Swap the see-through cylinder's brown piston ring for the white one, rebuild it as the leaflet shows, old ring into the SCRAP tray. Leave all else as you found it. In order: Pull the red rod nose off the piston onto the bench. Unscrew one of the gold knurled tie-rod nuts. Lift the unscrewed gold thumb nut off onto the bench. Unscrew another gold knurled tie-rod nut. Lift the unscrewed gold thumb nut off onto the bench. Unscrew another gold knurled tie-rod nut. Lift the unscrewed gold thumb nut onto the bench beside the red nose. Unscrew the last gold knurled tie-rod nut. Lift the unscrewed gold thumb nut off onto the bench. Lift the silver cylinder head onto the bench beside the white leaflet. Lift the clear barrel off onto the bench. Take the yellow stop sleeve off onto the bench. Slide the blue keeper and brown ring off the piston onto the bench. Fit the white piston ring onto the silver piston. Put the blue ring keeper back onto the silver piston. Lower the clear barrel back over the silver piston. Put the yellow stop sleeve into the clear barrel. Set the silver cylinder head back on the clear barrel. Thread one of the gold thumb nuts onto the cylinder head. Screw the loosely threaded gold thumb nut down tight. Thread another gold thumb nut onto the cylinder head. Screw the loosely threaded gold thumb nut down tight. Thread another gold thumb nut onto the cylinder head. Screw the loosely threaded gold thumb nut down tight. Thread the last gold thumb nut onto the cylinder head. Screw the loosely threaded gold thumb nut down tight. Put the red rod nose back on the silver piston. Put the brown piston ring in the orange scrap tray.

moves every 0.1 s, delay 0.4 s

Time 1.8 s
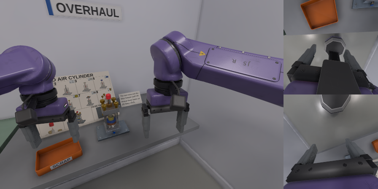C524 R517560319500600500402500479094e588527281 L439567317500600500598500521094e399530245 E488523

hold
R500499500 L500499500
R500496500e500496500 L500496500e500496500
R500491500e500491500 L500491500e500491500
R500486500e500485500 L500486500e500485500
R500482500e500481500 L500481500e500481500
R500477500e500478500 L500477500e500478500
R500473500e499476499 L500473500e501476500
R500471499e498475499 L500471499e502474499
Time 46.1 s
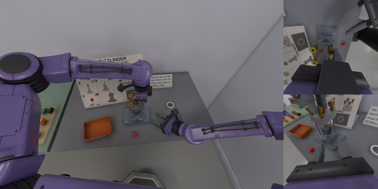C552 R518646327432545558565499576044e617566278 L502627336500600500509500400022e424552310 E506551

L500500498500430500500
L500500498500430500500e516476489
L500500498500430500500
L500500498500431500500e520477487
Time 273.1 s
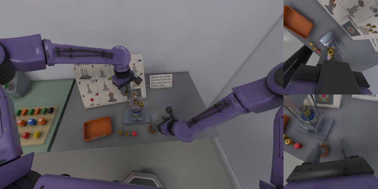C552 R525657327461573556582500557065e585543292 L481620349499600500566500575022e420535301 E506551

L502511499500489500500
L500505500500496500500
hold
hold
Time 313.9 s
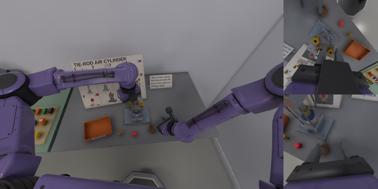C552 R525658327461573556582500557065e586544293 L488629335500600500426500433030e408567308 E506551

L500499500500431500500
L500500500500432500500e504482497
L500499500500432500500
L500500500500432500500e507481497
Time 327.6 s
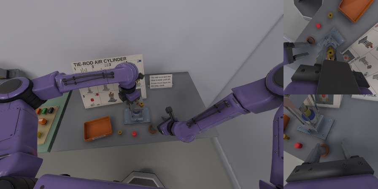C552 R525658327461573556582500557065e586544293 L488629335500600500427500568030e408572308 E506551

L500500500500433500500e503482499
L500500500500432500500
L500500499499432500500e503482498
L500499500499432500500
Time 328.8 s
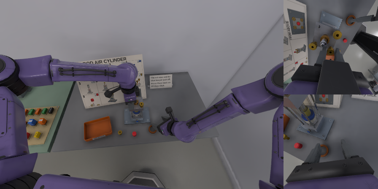C552 R525658327461573556582500557065e585544293 L487629335500600500533500406030e412551306 E506551

L500500500500433500500
L500500500500432500500e515477493
L500499499500432500500
L500499499500432500500e518478491
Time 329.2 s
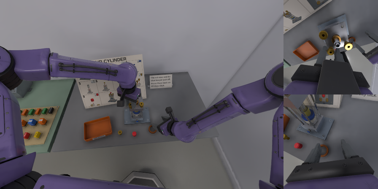C552 R525658327461573556582500557065e586544293 L487629335500600500594500466030e416543304 E506551

L500500500500433500500
L500500500500433500500
L500500499499433500500e539469481
L500500499499433500500e557464472
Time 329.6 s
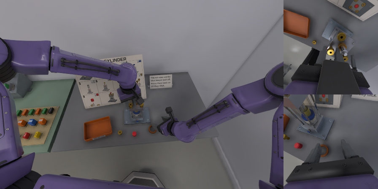C552 R525659327461573556582500557065e586544293 L487629335500600500586500552030e421534302 E506551

L500500501500446501500e556471472
L499499502501469501500
L500499501501489500470
hold
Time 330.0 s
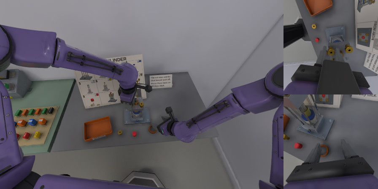C552 R525658327461573556582500557065e586544293 L488629334501600499514501599030e432524296 E506551

hold
hold
L499500499500514500500e501500500
L499501499500536500500
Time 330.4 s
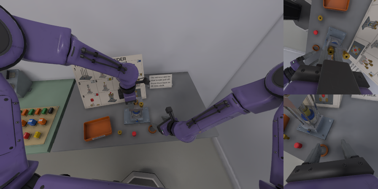C552 R525658327461573556582500557065e585544293 L487629335500600500475500597022e446517289 E506551

L499501499500555500500
L499501499500564500500
L499501499500566500500e469515516
L499501499500566500500
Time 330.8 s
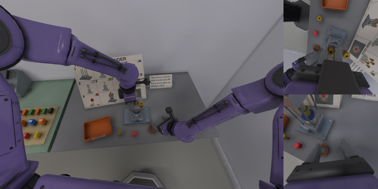C552 R525658327461573556582500557065e585544293 L487629335500600500485500599022e446517289 E506551

L499501500499566500500e469521516
L499501500499566500500
L499501500499565500500e472524514
L499501500500565500500
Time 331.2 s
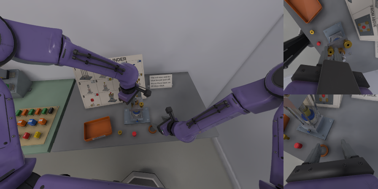C552 R525658327461573556582500557065e585544293 L488629335500600500561500579022e438520293 E506551

L499501500500565500500e476525512
L500501500500566500500
L500501500500565500500e480526510
L500501500499565500500
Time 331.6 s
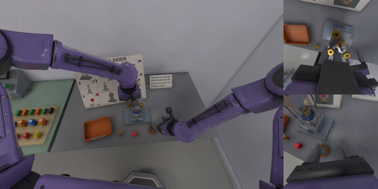C552 R525658327461573556582500557065e585544293 L487629335500600500600500506022e428527298 E506551

L500501500499565500500e484525508
L500501500500565500500
L500501500500565499500e487524506
L500501499500565499500
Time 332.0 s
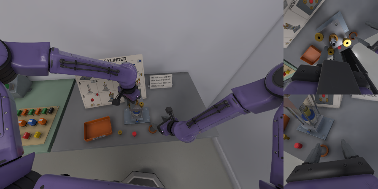C552 R525658327461573556582500557065e586544293 L488629335500600500570500429022e420536302 E506551

L500501499500565499500e489524505
L500501499500565500500
L500501499499565500500e492523504
L500501499499565500500
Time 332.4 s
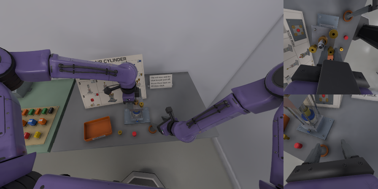C552 R525658327461573556582500557065e586544293 L487629335500600500493500400022e415544305 E506551

L500501499500565500500
L500501499500565500500e493520502
L500501499500565500500
L500501499500565500500e496520502
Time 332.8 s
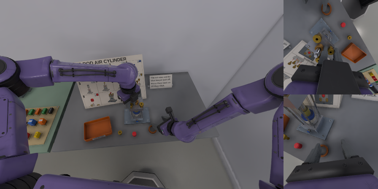C552 R525658327461573556582500557065e585544293 L487629335500600500420500440022e411552306 E506551

L500501499500565500500
L499501499500565500500e497519501
L499501499500565500500
L499501499500565500500e498525501
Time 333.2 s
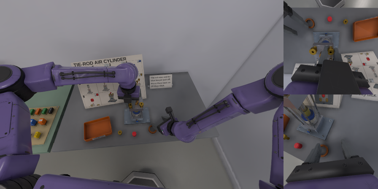C552 R525658327461573556582500557065e585544293 L488629335500600500402500520022e409560307 E506551

L499501499500564500500
L499501499500562500500e500524500
L500501498499556500500e501538499
L500500498499545500500e509566496
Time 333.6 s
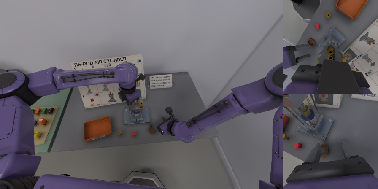C552 R525658327461573556582500557065e585544293 L487629335500600500450500587022e408566307 E506551

L499500499500533500500e514576491
L499501499500518499500e512555491
hold
L500501499500502500500
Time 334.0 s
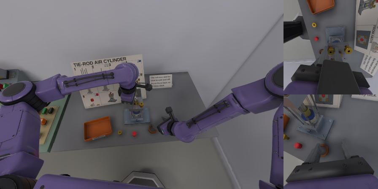C552 R525658327461573556582500557065e585544293 L487629335500600500525500597022e408576308 E506551

hold
L499500500500500500500
hold
hold
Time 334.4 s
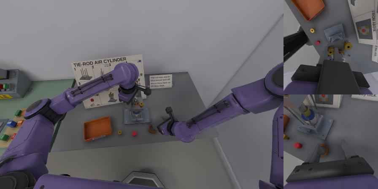C552 R525658327461573556582500557065e585544293 L487629335500600500545500589022e412596305 E506551

hold
hold
hold
hold
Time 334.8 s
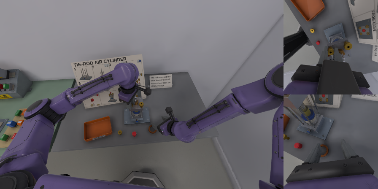C552 R525658327461573556582500557065e585544293 L487629335500600500545500589022e412596305 E506551

hold
hold
L499500500500500500510
L499500500500500500508
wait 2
L501496500
L501485499500501500500
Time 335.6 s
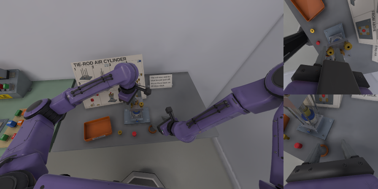C552 R525658327461573556582500557065e585544293 L487629335500600500545500589032e412596305 E506551

L500475498500497500500
L497475495500485500500
L494484491500471500500
L491498487500457500500e485485496
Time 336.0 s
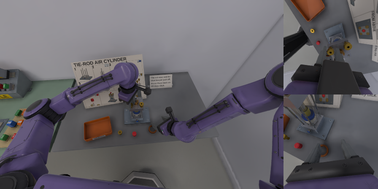C552 R525658327461573556582500557065e585544293 L487628335500600500545500589030e412596305 E506551

L489509484499448500500e481492492
L487515484499443500500e482493491
L487516484500441500508e481492490
L489517485500441500500e481491490
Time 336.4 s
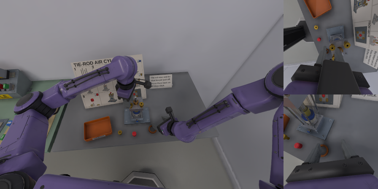C552 R525658327461573556582500557065e585544293 L486620333500600500523500597030e410588307 E506551

L490518485500441500500e485494491
L490519487500441500500e486496491
L491520488500441500500e489497492
L492521489499441500500e491498493
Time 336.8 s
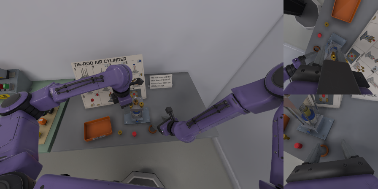C552 R525658327461573556582500557065e586544293 L481626327500600500451500587038e403584304 E506551

L492522490499442500500e492501493
L493523490500442500500e492502493
L493523490500441500500e494500494
L493523490500441500500e494501494
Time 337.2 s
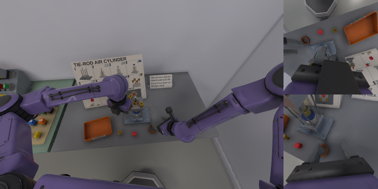C552 R525658327461573556582500557065e586544293 L478633322500600500404500528038e397582300 E506551

L493523491500441500500e494503494
L493523490500442500500e494503494
L493523491500442500500e495505494
L493524491500444500500e495505494
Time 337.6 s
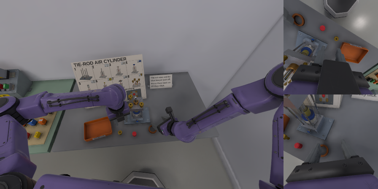C552 R525658327461573556582500557065e586544293 L475642318500600500412500453038e394583298 E506551

L494526492499452500500e497508495
L496527494499467500500
L498525497500482500500
L500515499
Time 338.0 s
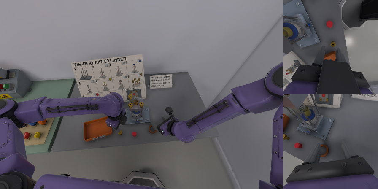C552 R525658327461573556582500557065e586544293 L472651315500600500468500405038e392584295 E506551

L500506499500498500500
hold
hold
L500500500
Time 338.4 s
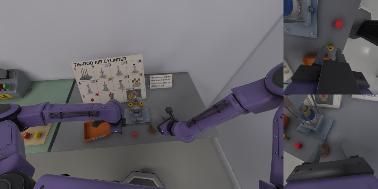C552 R525658327461573556582500557065e586544293 L471661313500600500508500400038e391587294 E506551

L500502501
L500504501
L500506500
L500506500
L500506500
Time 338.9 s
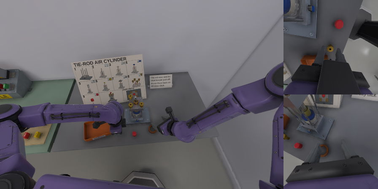C552 R525658327461573556582500557065e586544293 L471661313500600500509500400038e391587294 E506551

L500506500
L500507500
L500505500
hold
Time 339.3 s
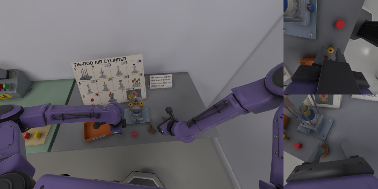C552 R525658327461573556582500557065e586544293 L471663313500600500509500400038e392588294 E506551

hold
L500500500501500500462
hold
hold
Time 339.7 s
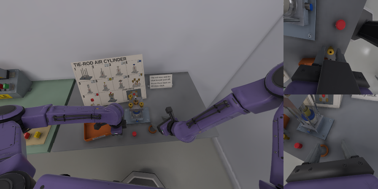C552 R525658327461573556582500557065e586544293 L471665313500600499509499400038e392589294 E506551

hold
hold
hold
L501487501500498500500
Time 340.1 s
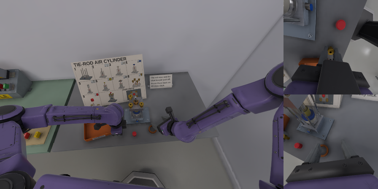C552 R525658327461573556582500557065e586544293 L471666313500600500509500400022e392589294 E506551

L504472502500493500500e500489503
L513461508500478500500e506485510
L523457512499462500500e517482519
L531456517499450500500e528478526
L535456519500445500500e532472527
L536456520500442500500e534470525
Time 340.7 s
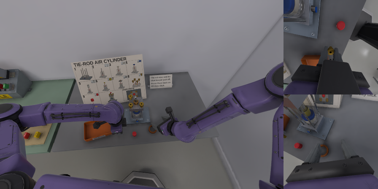C552 R525658327461573556582500557065e586544293 L472659313500600501515500401022e392587294 E506551

Re500499500 L536456520500442500500e534466521
L535456519500442500500e536465518
L535456519500442500500e534460513
L535457520500441499500e535460509
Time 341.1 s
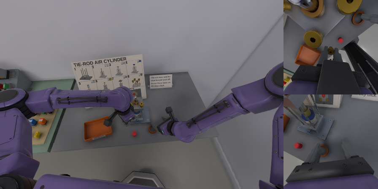C552 R525658327461573556582500557065e585544293 L483643320500600500571500430022e400579302 E506551

L533460521501441499500e535460505
L525468523501442500500e530465501
L515480525500442500500e523473499
L502493530500442500500e515476496
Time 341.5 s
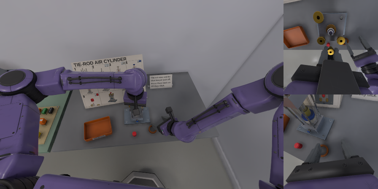C552 R525658327461573556582499557065e585544293 L497626327499600500600501498022e413565310 E506551

L493504532500442500500e515468491
L488511533501446500500e518463488
L487513530501453500500e521465487
L490516521501467500500e519476491
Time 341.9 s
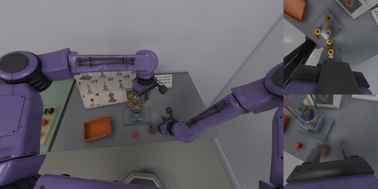C552 R525658327461573556582500557065e585544293 L505616336499600499573501568022e425552311 E506551

L494517513501481500500e515488495
L497513505501492500500e509495498
Le504498499
hold
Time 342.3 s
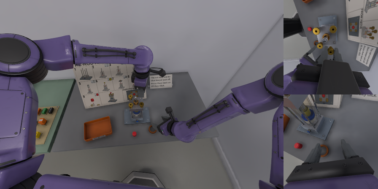C552 R525658327461573556582500557065e585544293 L501620348500600499514501599022e432540307 E506551

hold
hold
L501503500
L501506500e504498499
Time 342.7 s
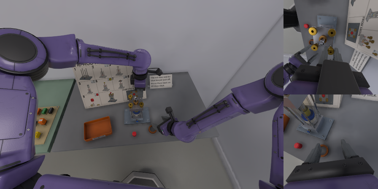C552 R525658327461573556582500557065e585544293 L500624350500600500503500600022e437537306 E506551

L500509500e506498499
L500508500e507497498
L500506500e506497498
L500503500500504500500e506495497
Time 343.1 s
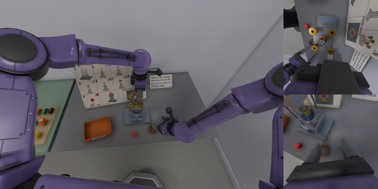C552 R525658327461573556582500557065e585544293 L500625350500600500503500600022e437537306 E506551

L500501499500524500500e505494497
L500501499500548500500
L500501499500564500500
L500501499500568500500e483519509
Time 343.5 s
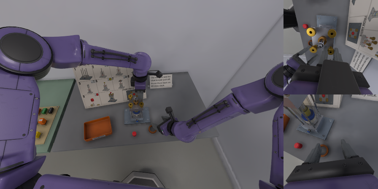C552 R525658327461573556582500557065e585544293 L500627350500600500503500600022e439536306 E506551

L500501500500569500500
L500501500499569500500e482525510
L500501499499569500500
L500501499499568500500e486524508
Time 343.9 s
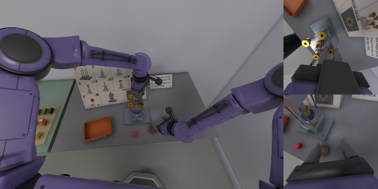C552 R525659327461573556582500557065e585544293 L500628350500600500560500580022e439536306 E506551

L500501499499568500500
L500501499500569500500e488523506
L500501499500569500500
L500501499500569500500e491523505
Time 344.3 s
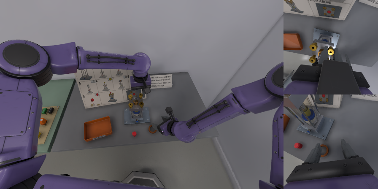C552 R525658327461573556582500557065e585544293 L500628350500600501600500502022e433544309 E506551

L500501499500569500500
L500501499500569500500e494523504
L500501499500568500500
L500501499500568500500e496522503
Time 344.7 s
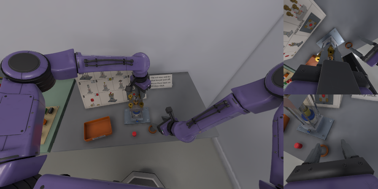C552 R525658327461573556582500557065e585544293 L500628350500600500564500423022e428552311 E506551

L500501499500569500500
L500501499500569500500e497523502
L500501499500569500500
L500501499500568500500e498523501
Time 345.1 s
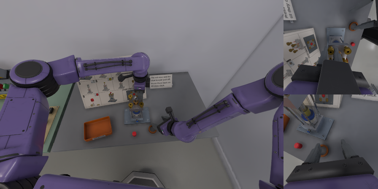C552 R525658327461573556582500557065e585544293 L500628350500600500491500400022e426560313 E506551

L500501499500569500500
L500501499500569500500e500521500
L500501499500569500500
L500501499500568500500e500520499
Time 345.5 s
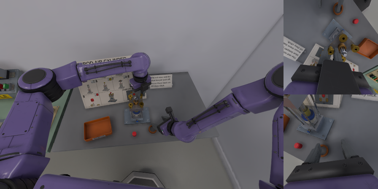C552 R525658327461573556582500557065e585544293 L500628350500600500411500454022e425568313 E506551

L500501499500568500500
L500501499500569500500e503521499
L500501499500569500500e504525498
L500501499500565500500
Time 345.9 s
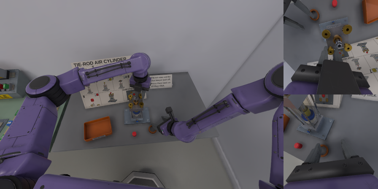C552 R525659327461573556582500557065e585544293 L500628350500600500409500541022e425575314 E506551

L500501499500544500500e503516498
hold
hold
hold
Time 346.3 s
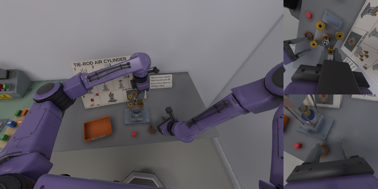C552 R525658327461573556582500557065e585544293 L500628350500600500475500597022e425582313 E506551

L500501499500500500510
L500501499500500500509
hold
hold
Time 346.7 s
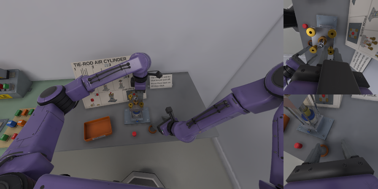C552 R525658327461573556582500557065e585544293 L500628350500600500503500600022e426586313 E506551

L500500500500496500500
L500500500500475500500
L500500500500451500500e497489501
L500499500500436500500
L500499500500432500500e496483501
